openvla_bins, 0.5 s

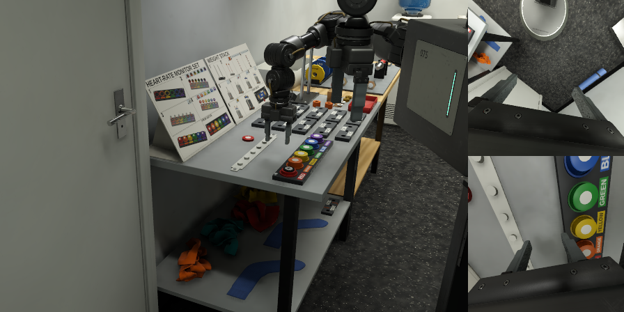R 149 -58 1647, -1 93 38, 92 16 -37, 60. L 221 -100 946, -2 92 39, 11 39 -92, 110. Base. Camera 656, 2 -92 -39

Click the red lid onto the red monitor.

84 95 206 128 128 128 138 128 128 128 128 128 128 255 128 128 128
